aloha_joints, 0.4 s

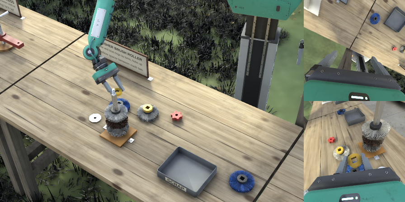R joints 23 78 -69 75 -13 49 -124, 448 -542 129, 39 69 -60, 87 -49 0, 42. L joints 96 57 -84 122 99 -98 66, 475 249 486, 0 0 -100, 0 -100 0, 110. Torso joints 854. Camera 1862 149 1518, -69 -26 -68, -32 95 -3
[1.680, 0.998, -1.463, 2.129, 1.727, -1.708, 1.145, 1.00, 0.395, 1.370, -1.204, 1.308, -0.233, 0.856, -2.162, 0.38, 0.854]

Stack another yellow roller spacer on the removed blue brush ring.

[1.680, 0.998, -1.463, 2.128, 1.727, -1.707, 1.144, 1.00, 0.318, 1.223, -1.195, 1.096, -0.210, 0.921, -2.291, 0.30, 0.854]
